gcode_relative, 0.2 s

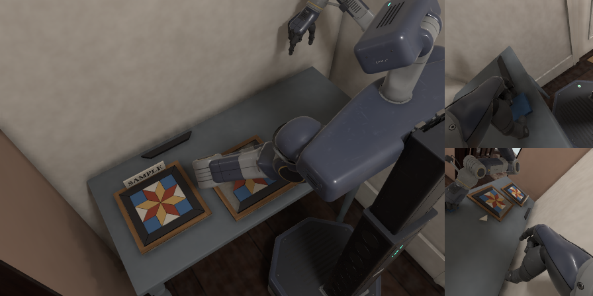R 534 -170 273, 0 0 -100, -4 100 0, 53, tips 15 0 124, 15 93 126, 6 43 74, -10 40 66, -22 39 60. L 202 -41 10, 0 0 -100, 1 100 0, 33, tips 15 -14 109, 15 -80 110, 6 -44 74, -10 -40 66, -22 -40 60. Base. Camera -273 571 1133, 54 -25 -81, -51 -86 -8

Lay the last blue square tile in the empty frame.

T1 G91 G1 X0.0 Y0.0 Z0.0 A0.0 B0.0 C0.0 S52.6
T2 G91 G1 X-0.7 Y0.1 Z-5.4 A0.0 B0.0 C0.0 S31.7
T2 M100 (thumb) 1.1 -2.2 -1.0
T2 M100 (index) 0.1 1.3 0.0
